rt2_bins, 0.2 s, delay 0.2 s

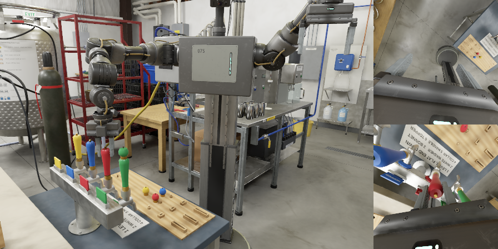R 593 -292 300, 0 0 -100, -37 93 0, 33. L 493 397 671, 0 0 -100, 0 -100 0, 110. Base. Camera 1350 267 655, -92 -30 -26, -31 95 1

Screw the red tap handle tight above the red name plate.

0 128 128 128 128 128 82 201 128 128 128 128 128 128 0 128 128 128
